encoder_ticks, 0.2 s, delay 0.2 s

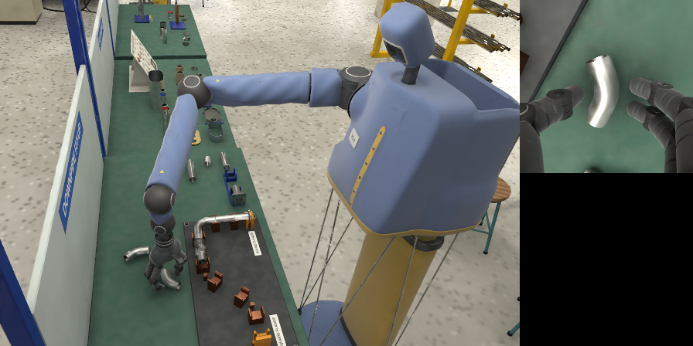R joints 86 20 -111 88 -68 -3 131, 780 -35 36, 0 1 -100, 89 46 0, 53, tips 0 -38 176, 15 37 178, -15 37 178. Torso joints 844. Base. Camera 838 941 1240, -28 -75 -60, -95 29 8
3028,2274,788,3054,1278,2013,3538,53,0,-38,176,15,37,178,-15,37,178,844,0,0,2048

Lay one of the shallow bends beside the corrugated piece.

3019,2272,787,3047,1285,2006,3533,53,0,-38,176,15,36,178,-15,36,178,844,0,0,2048
